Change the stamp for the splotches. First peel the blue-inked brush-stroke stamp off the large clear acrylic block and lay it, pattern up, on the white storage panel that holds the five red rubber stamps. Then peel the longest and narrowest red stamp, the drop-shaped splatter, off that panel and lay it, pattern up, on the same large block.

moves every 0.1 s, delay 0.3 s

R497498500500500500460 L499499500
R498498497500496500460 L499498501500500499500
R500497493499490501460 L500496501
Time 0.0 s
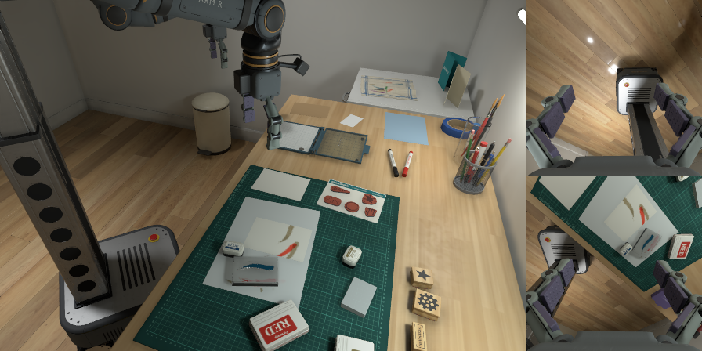C537 R497591409500600500543500410106e433506366 L456614578500600500543500410106e382563543

R502496489498484501460 L501494501501500498500
R502496488498480501460 L501492501501500498500
R502496486498478502460 L501491501501500497500
R501496486499478502467 L501491502501500497500
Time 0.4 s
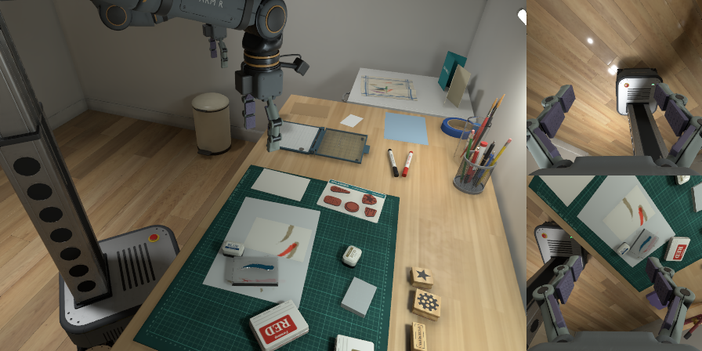C537 R497590408499600499552500415075e433508366 L457613578501600500543500410106e382563543

R501495487499479502500 L502490502502500496500
R501495486499479502500 L502489502502500496500
R500495487499479503500 L503487502502500496500
R500496487500478503500 L503486502502500495500
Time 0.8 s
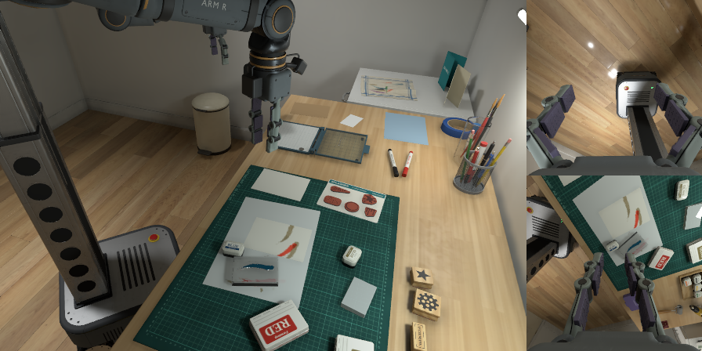C537 R499589402497600497574500433027e433507366 L458610579505600502543500410106e381563543

R499496488500478503500 L503485502502500495500
R499496488500478503500 L502485502502500495500
R499495488500478503500 L502484503502500495500
R499496488501479504500 L501484502502500495500
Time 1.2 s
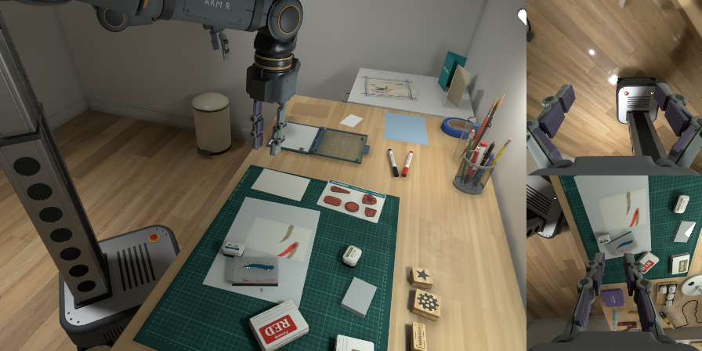C537 R500588398494600496590504456027e433508366 L459605579511599505543500410106e380564542

R498496489501479504500 L501484502502500495500
R498496490501479504500 L501484501502500495500
R497496489501478503500 L501484502503500495500
R497496489502478504500 L501484502503500495500
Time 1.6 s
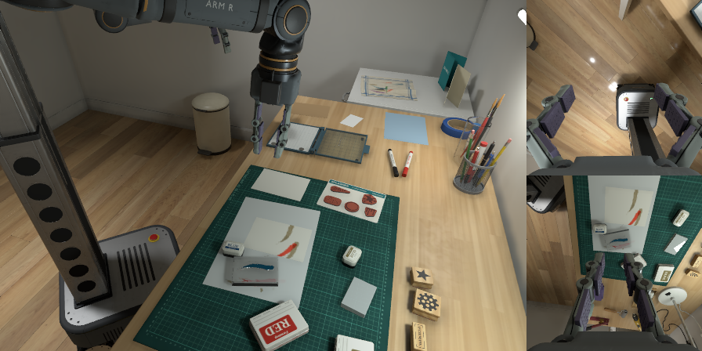C537 R501587394490599495598509482027e433511366 L460599580517598508543500410106e379564542

R496497489503479504500 L501484501502500495500
R497496491503479504500 L500483501502500495500
R496497491503479504500 L500483501502500495500
R496496491503479504500 L499484501502500495500
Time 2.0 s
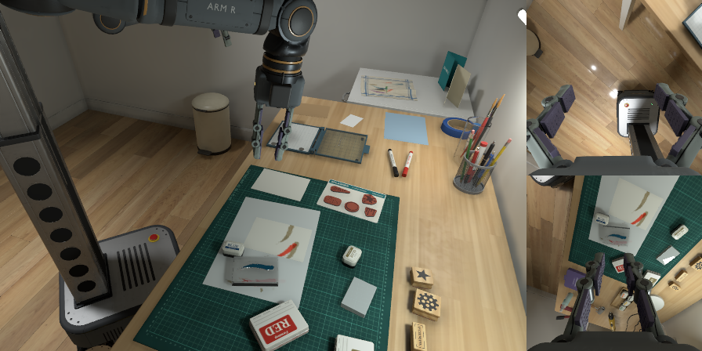C537 R501587389487599494598514511027e433511367 L461594580524597511543500410106e378565541

R496496491504479504500 L499484501502500495500
R496496491504479504500 L499484501502500495500
R495497492505479504500 L499483501502500495500
R495497492505479504500 L498483500502500495500
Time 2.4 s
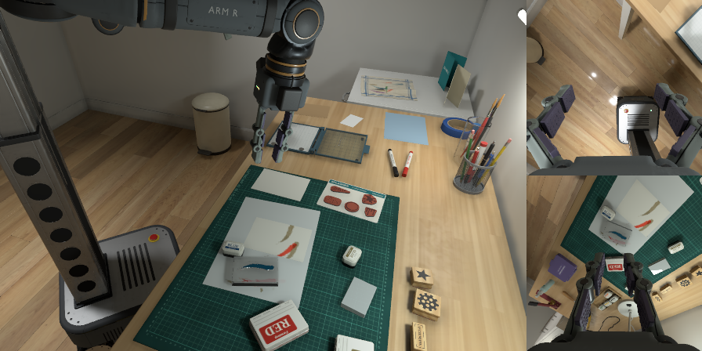C537 R500586386483598495591518538027e433512367 L461588580530595514543500410106e376566541

R495497493505479504500 L498483500502500495500
R495497493505480504500 L497485500502500496500
R494497493506480504500 L498486500502500496500
R494497493506480504500 L498487500502500496500
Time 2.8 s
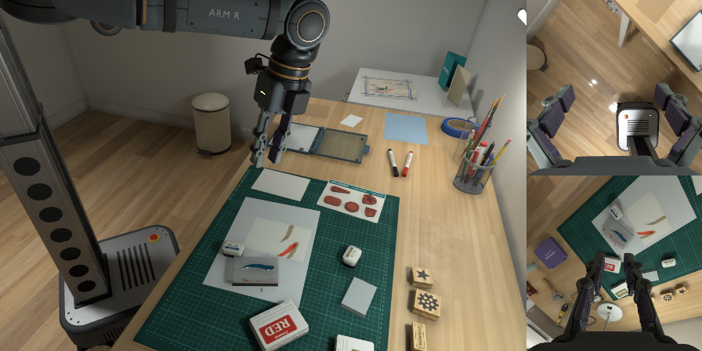C537 R500585383479598496576519562027e433514367 L461582580536592516543500410106e375566540

R494497494507479504500 L498487500502500496500
R494497494507479504500 L497488500502500497500
R494497495507480504500 L497490500501500497500
R494497495507480503500 L497491500501500497500
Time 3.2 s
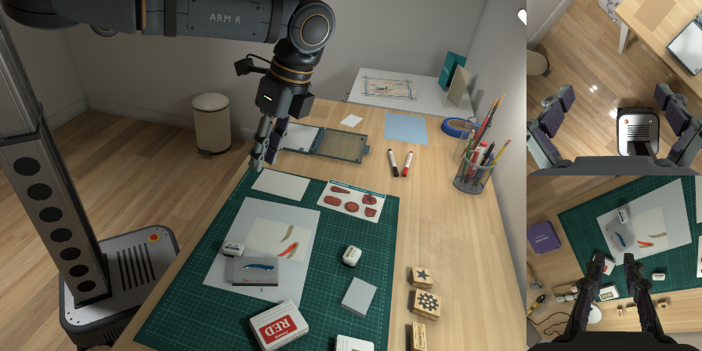C537 R498585380474597498556517581027e434515368 L461577580540590519543500410106e374567540

R494497495508480503500 L498492501
R493496495508480503500 L498492500501500498500
R493497496509481503500 L498493500501500498500
R494497497508483503500 L498494500
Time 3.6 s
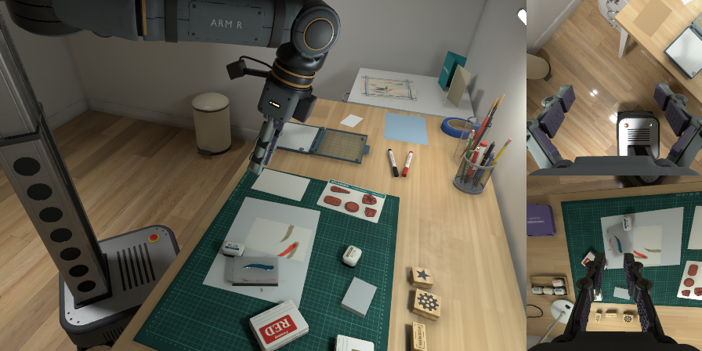C537 R497584378470595500532510594027e434516368 L461573580543588520543500410106e373567539

R495498498506487502500 L498495500
L498497501500500499500
L498499501
hold
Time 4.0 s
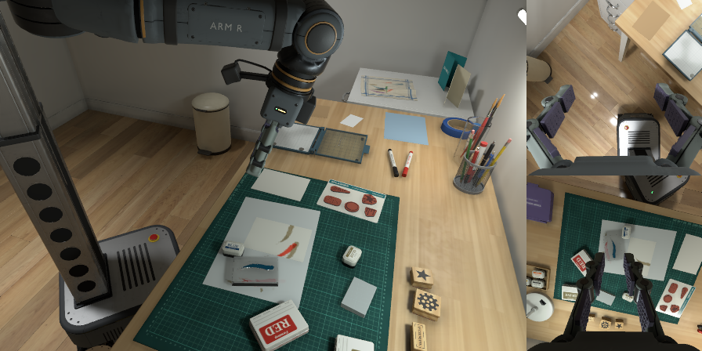C537 R496584377466594503510501599027e434518369 L460571580545587521543500410106e373567539

hold
hold
hold
R497498500
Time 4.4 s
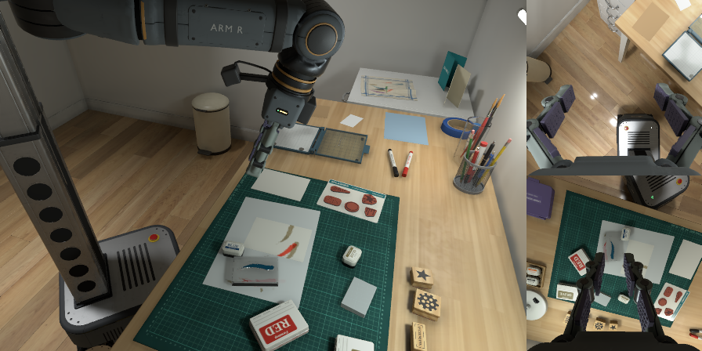C537 R496584377466594503508500600027e434518369 L460571580545587521543500410106e373567539

R496497500 L498499501
L497498501
hold
R497498501
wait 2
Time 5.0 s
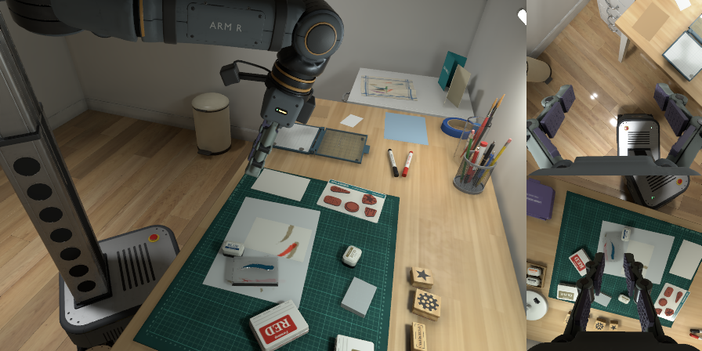C537 R495583377466594503508500600027e434516368 L460571580545586521543500410106e373567540

hold
R498500500 L499502501
R498504500e501510502 L498506501e502506499
R498510501e501516501 L498512500e502512499
R498517501e500521501 L498517500e503519499
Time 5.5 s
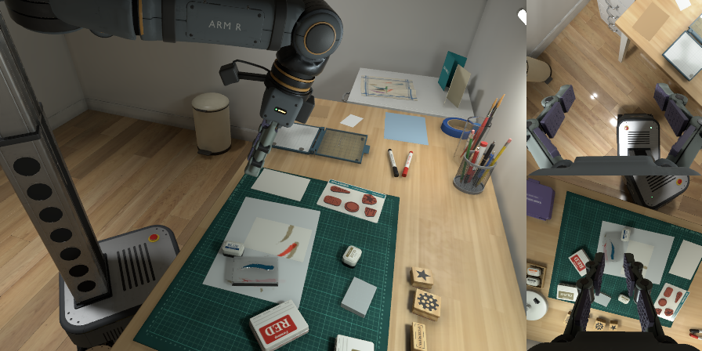C537 R495583377466594503508500600027e434516368 L460571580545587521543500410106e373567540

R498521501e500525501 L499521500e502522499
R498526500e500530502 L499526501e500524499
R498528500e500532503 L499528501e499524499
R497526500e500530502 L498527501e500524499
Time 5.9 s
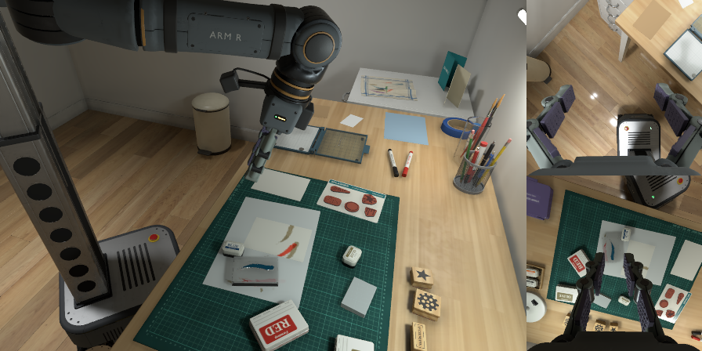C537 R495588377466594503508500600027e434522369 L460576580545587521543500410106e372573539

R497525501e500529502 L498526501e501524499
R497523501e500528501 L498525500e501524499
R498522501e501527501 L499523500e502524499
R498522500e501526501 L499523500e502524499
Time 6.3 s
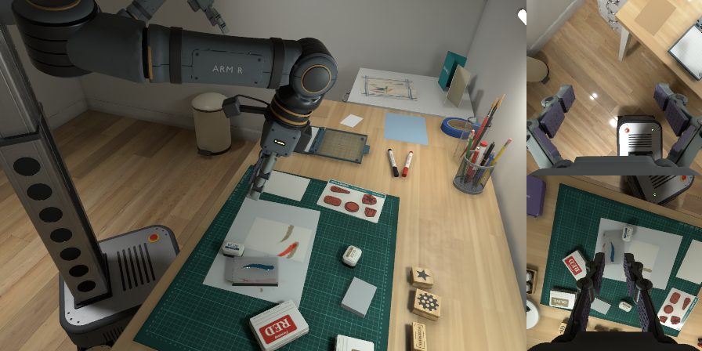C537 R495599377466594503508500600027e434533369 L460586580545587521543500410106e372582539

R498523500e500527501 L499523501e502524500
R498522500e500526501 L498523501e502524500
R498523500e500527501 L498523501e502524500
R498523500e500527501 L498524500e502524499
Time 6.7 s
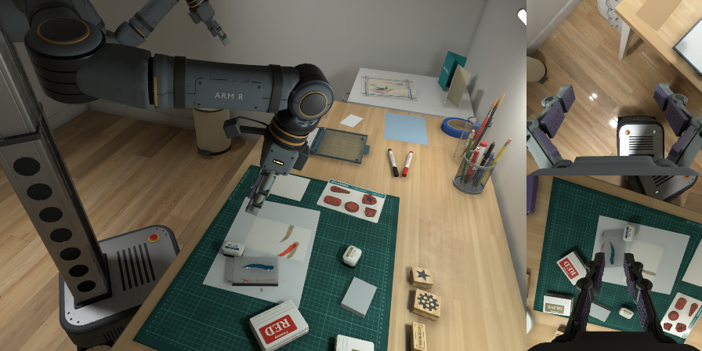C537 R495608377466594503508500600027e434542369 L460596580545586521543500410106e372591539

R498522501e500526501 L499523500e502524499
R498522501e500526501 L499523500e502524499
R498522500e500525501 L499522501e502524500
R498523500e500527501 L498524501e501524500
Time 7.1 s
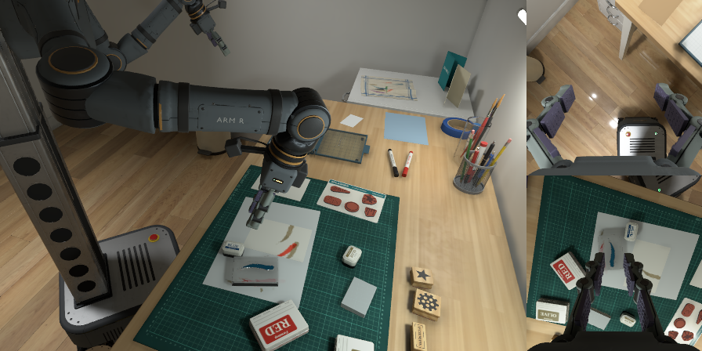C537 R495617377466594503508500600027e434551369 L460605580545587521543500410106e372601539

R498523500e500527501 L498524501e501524500
R498523501e500527501 L499524500e502524499
R498522501e500526501 L499523500e502524499
R498522501e500526501 L499523500e502524499
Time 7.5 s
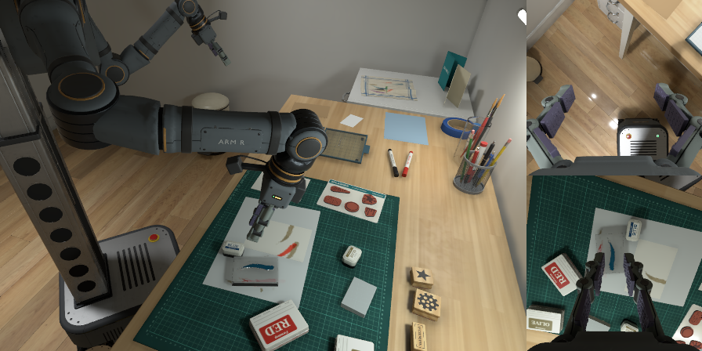C537 R495626377466594503508500600027e434560369 L460614580545587521543500410106e372610539

R498520500e500524500 L498521501e502523500
R498517500e500520499 L498518501e504522501
R498511500e501515499 L499512501e505517501
R498505500
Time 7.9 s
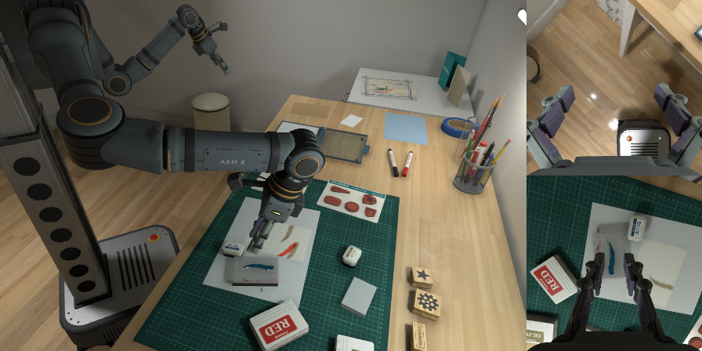C537 R495635377466594503508500600027e434569369 L460623580545587521543500410106e372619539

hold
hold
hold
hold
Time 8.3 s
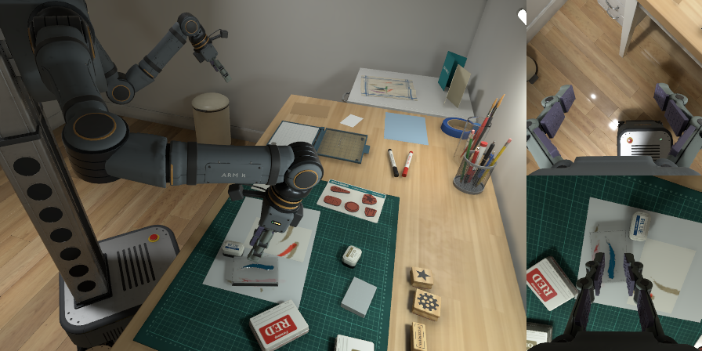C537 R495639377466594503508500600027e434572368 L460627580545586521543500410106e373623540

R498509499
R499519498
R499523499
R499519500500500500500
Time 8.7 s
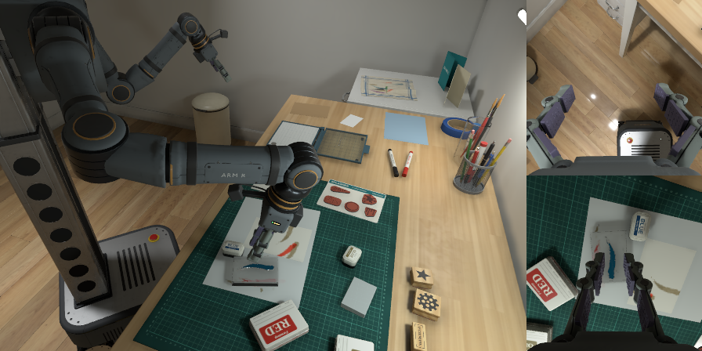C537 R495640377466594503508500600027e434573369 L460627580545587521543500410106e373623540

R498513500
R498508500
R498505500
hold
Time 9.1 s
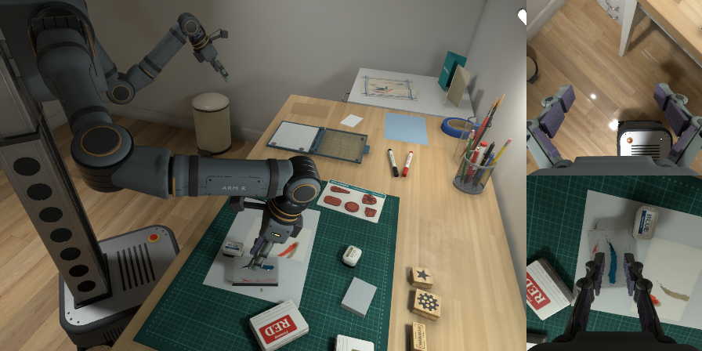C537 R495647376466594503508500600027e434581372 L460627580545587521543500410106e373623540

R498501501
hold
hold
R499500500500500500490
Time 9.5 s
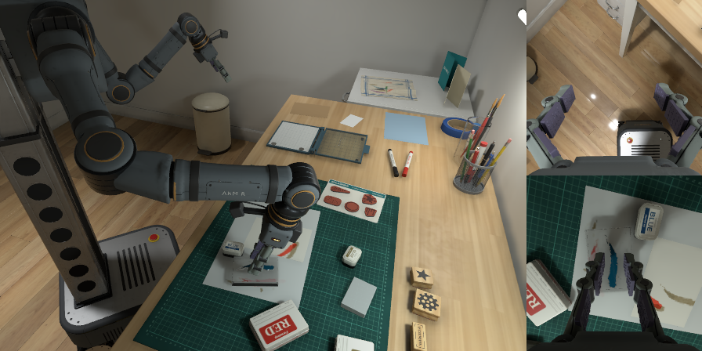C537 R495649376466594503508500600027e434582372 L460627580545587521543500410106e373623540

R499500500500500500490
R498500500500500500490
hold
R498500500500500500490
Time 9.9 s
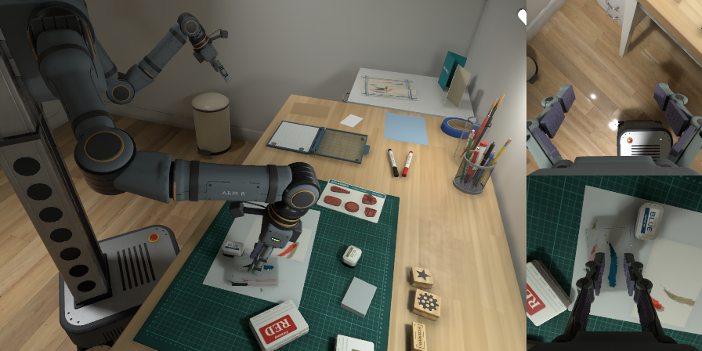C537 R495650376466594503508500600027e434582373 L460627580545587521543500410106e373623540

hold
R499499501500500500497
hold
R499499500500500500496
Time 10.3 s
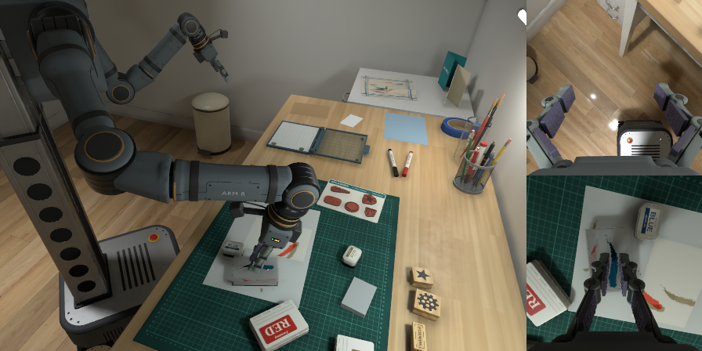C537 R495650376466594503508500600013e434582373 L460627580545587521543500410106e373623540

R498500500
hold
hold
hold
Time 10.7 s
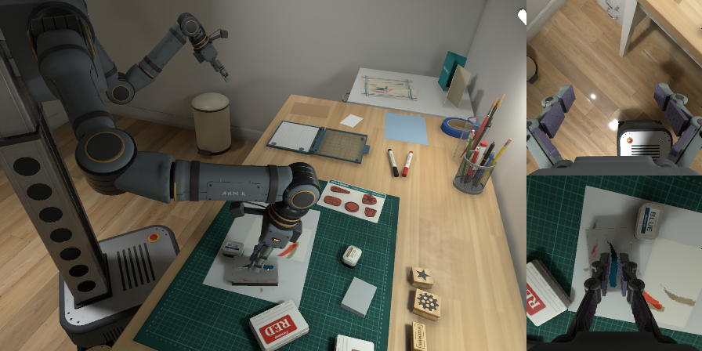C537 R495650376466594503508500600013e434582373 L460627580545587521543500410106e373623540

R499499501497500500500
R499498502494500500500
R499498502492500501500
R499498502492500501500
R499497502492500501500
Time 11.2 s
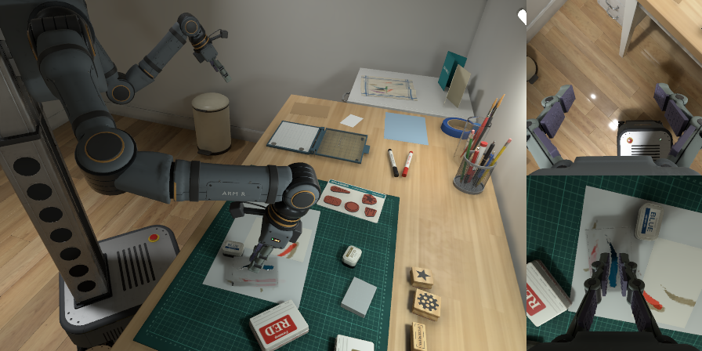C537 R495650376466594501508502600013e434583373 L460627580545587521543500410106e373623540

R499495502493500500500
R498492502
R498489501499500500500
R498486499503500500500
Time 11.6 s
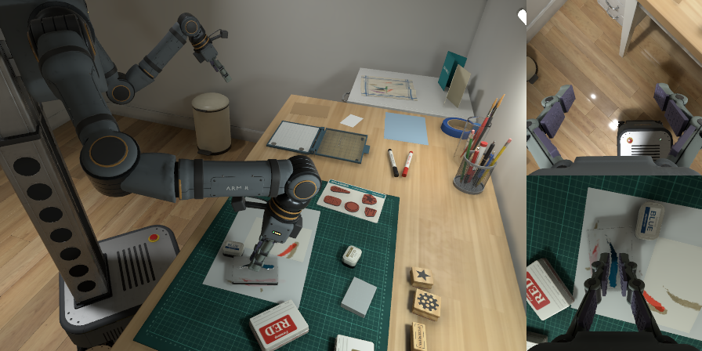C537 R495649377464593491508512599013e435586375 L460627580545587521543500410106e373623540

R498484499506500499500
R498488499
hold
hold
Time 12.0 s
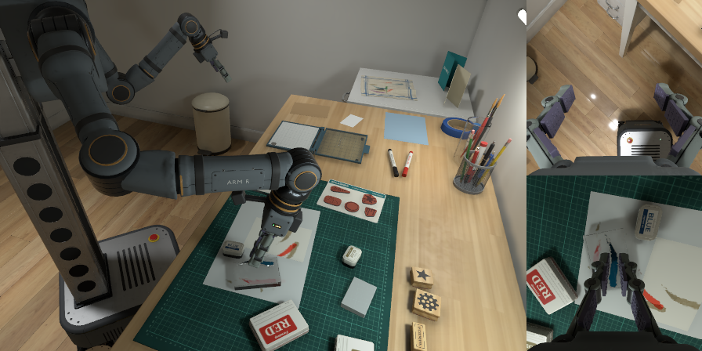C537 R495645377465593491508513599013e434581372 L460627580545587521543500410106e373623540

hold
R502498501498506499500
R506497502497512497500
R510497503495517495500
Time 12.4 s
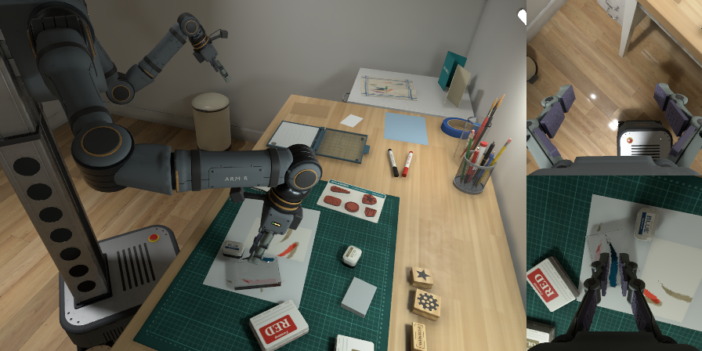C537 R495643376465594494508509599014e434579371 L460627580545587521543500410106e373623540

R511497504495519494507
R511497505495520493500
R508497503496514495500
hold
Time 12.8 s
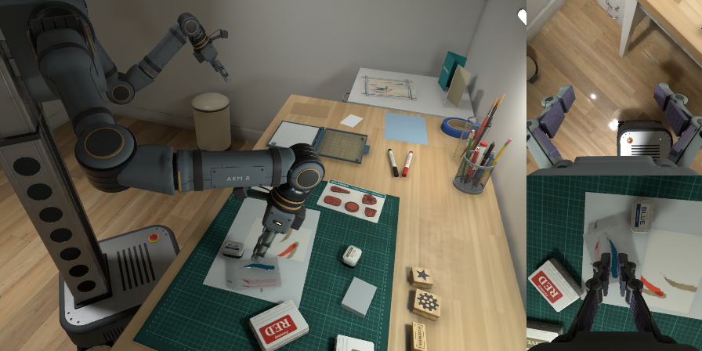C537 R498643377468595495524513596009e435581373 L460627580545587521543500410106e373623540

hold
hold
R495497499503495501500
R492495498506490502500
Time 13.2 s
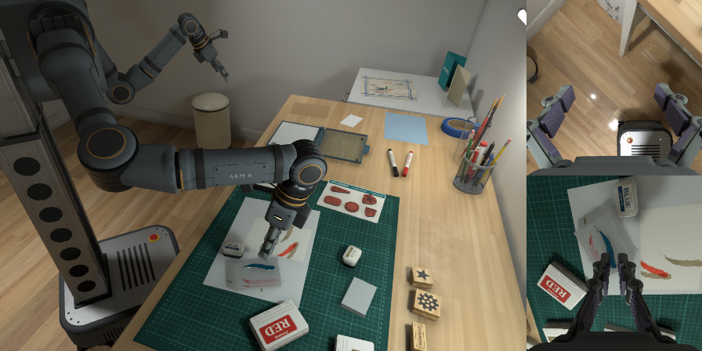C537 R501642378472596496539515591010e436581373 L460627580545587521543500410106e373623540

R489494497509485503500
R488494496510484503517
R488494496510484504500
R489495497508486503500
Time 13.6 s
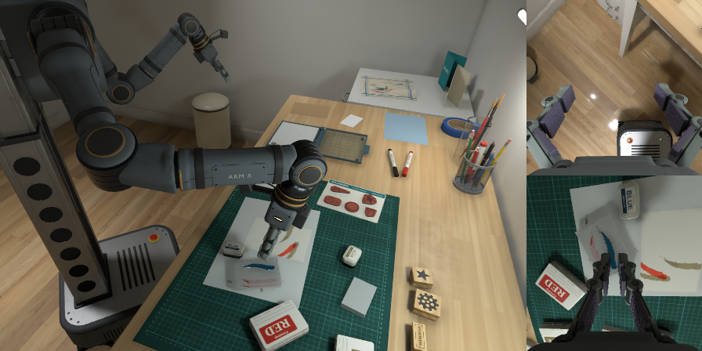C537 R500642377471596498532512594010e435578371 L460627580545587521543500410106e373623540

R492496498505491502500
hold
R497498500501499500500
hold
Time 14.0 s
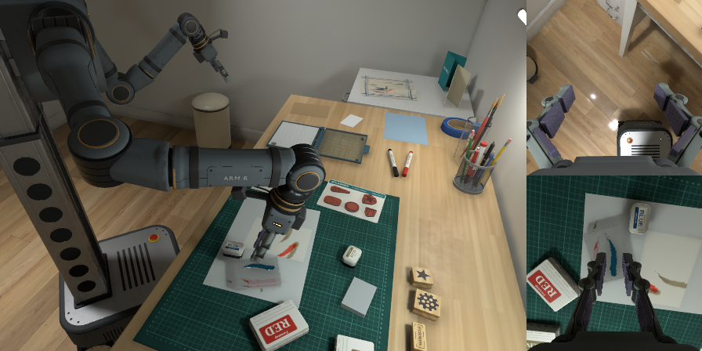C537 R496640376467594503512501599027e434574369 L460627580545587521543500410106e373623540

hold
hold
hold
R498508501
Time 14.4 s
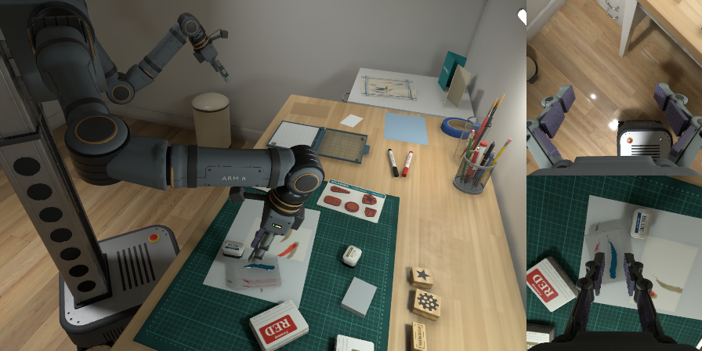C537 R496640376466594504510500599027e434574369 L460627580545587521543500410106e373623540

R498517501
R498520501500500501500
R498516501
R499511501
R499507500
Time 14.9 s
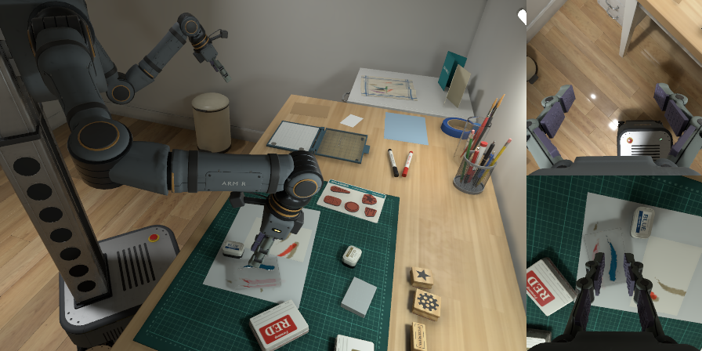C537 R495645376466594504510500599027e434579371 L460627580545587521543500410106e373623540

R499504500
R498503500
hold
hold
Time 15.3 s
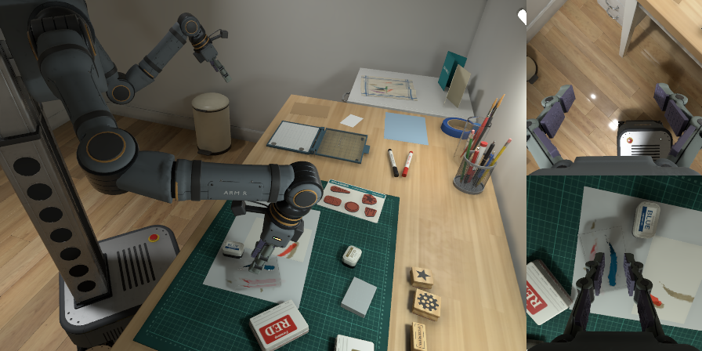C537 R496649376465594504510500599027e435583373 L460627580545587521543500410106e373623540

hold
hold
R499499500500500499490
R499499500500500499490
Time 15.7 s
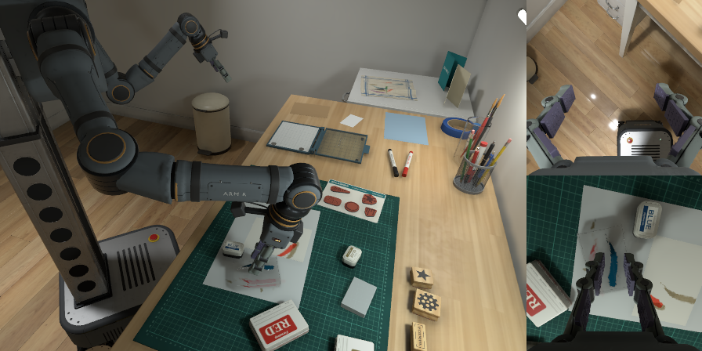C537 R496649376465594504510500599027e435583373 L460627580545587521543500410106e373623540

R498499500500500500490
R498499501500500500488
hold
hold
hold
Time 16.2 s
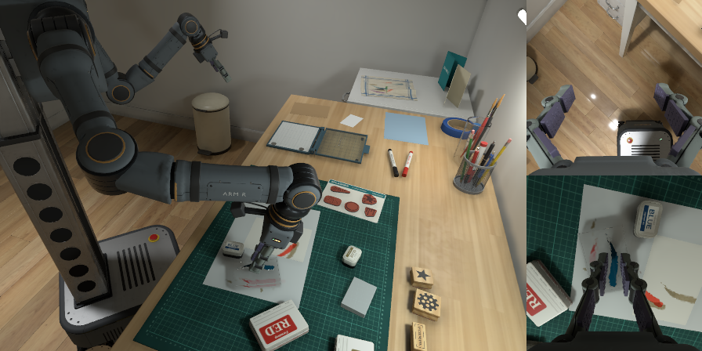C537 R496650376466594504510500599017e434583373 L460627580545587521543500410106e373623540

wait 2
R499499500500500500497
R499498500500500500497
R499499500500500500497
R498498500500500500497
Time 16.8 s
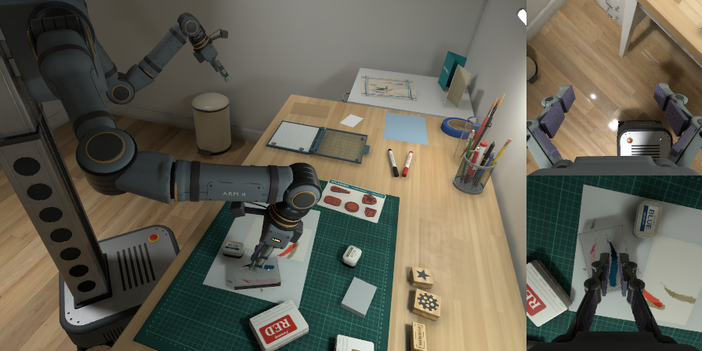C537 R496650376466594504510500599013e434583373 L460627580545587521543500410106e373623540

R498498501500500500497
R498498500501500500497
R498498500504500499497
R499497499506501499497
R499497498507503499500
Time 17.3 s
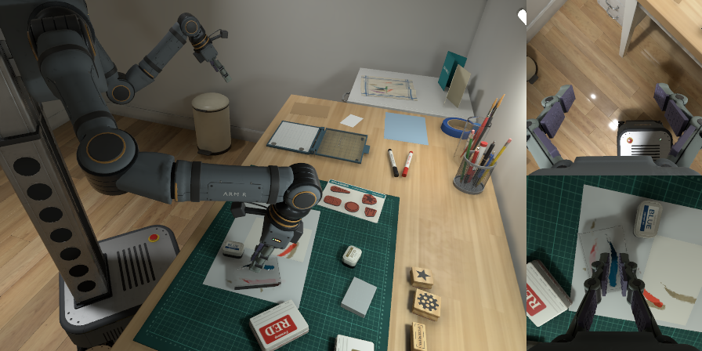C537 R496650376466594504510500599013e435583373 L460627580545587521543500410106e373623540

R499497499507505499497
R499497499507506499500
R499494499505504499500
R498490500502500499500
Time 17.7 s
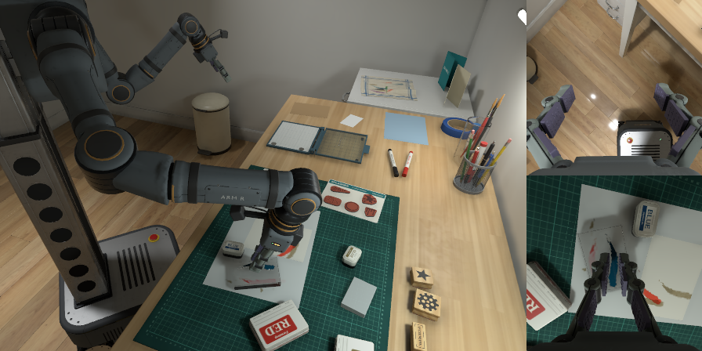C537 R496649376467593513513491599013e434581372 L460627580545587521543500410106e373623540

R498487501498496500500
R497484502496494500500
R497486502496495501497
R497491501
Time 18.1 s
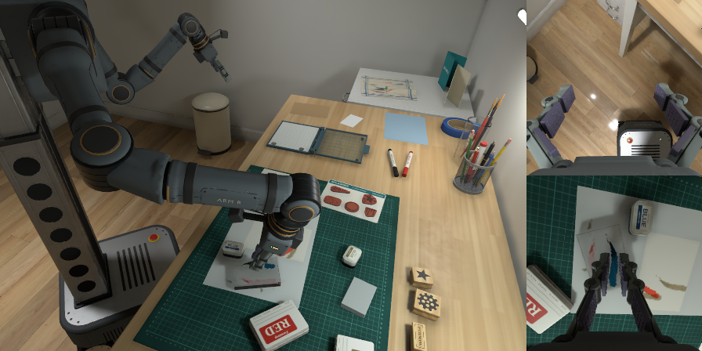C537 R496647375468593516515488598013e434578370 L460627580545587521543500410106e373623540

hold
hold
hold
hold
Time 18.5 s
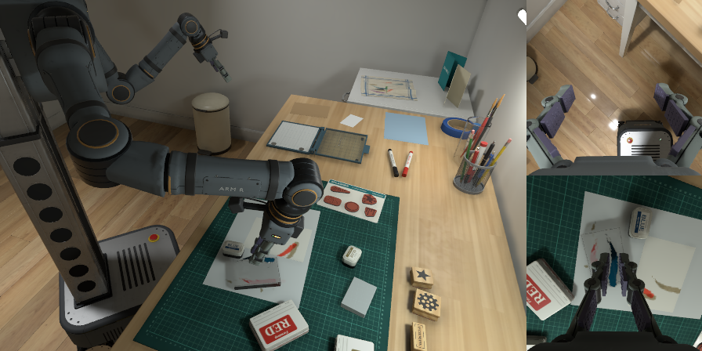C537 R496643376466593512510491599013e434576370 L460627580545587521543500410106e373623540

hold
R502497500497505499500
R506496501495512498500
R509496502494517497500
R510496503494519497500
R510496503494520497500
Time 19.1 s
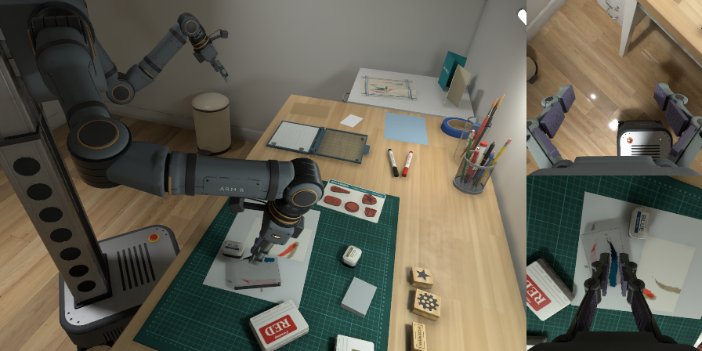C537 R496643376467594511514493599013e434576370 L460627580545587521543500410106e373623540

R510496504494521497500
R510496504494521498500
R511496504495520498500
R511497505495520498497
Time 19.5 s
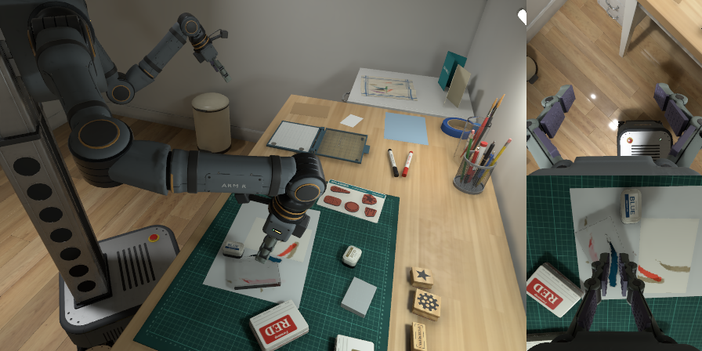C537 R500642377473596511538500593013e435576370 L460627580545587521543500410106e373623540

R511497505495520497500
R511497506495521497500
R511496506496521497500
R511496507496521498500
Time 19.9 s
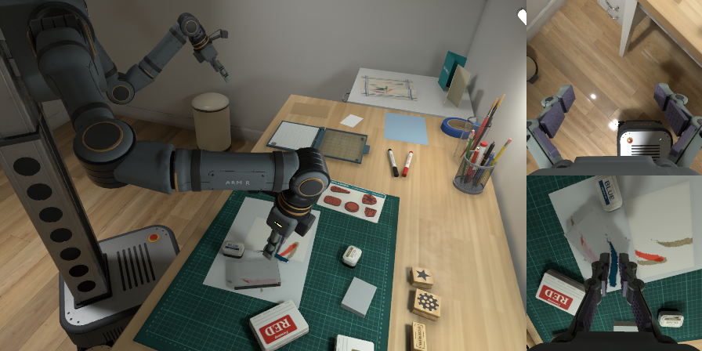C537 R505641378478597511561505579013e436578372 L460627580545587521543500410106e373623540

R511497507496521498500
R512497508496521498500
R512497508497521497500
R512497509497521498500
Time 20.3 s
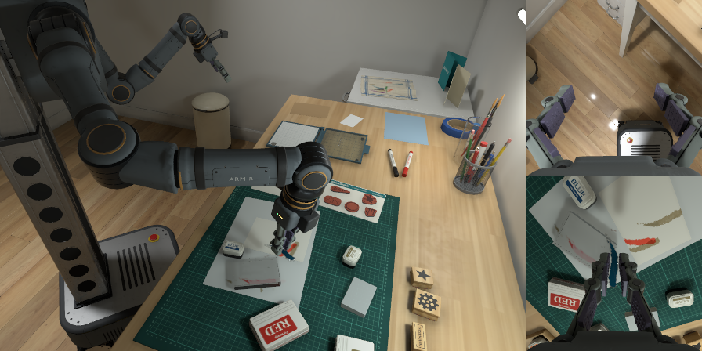C537 R510640380484598510580507559013e438580374 L460627580545586521543500410106e373623540

R512497509497521498500
R512497510497521498500
R512497510497521497500
R512497511498521497500
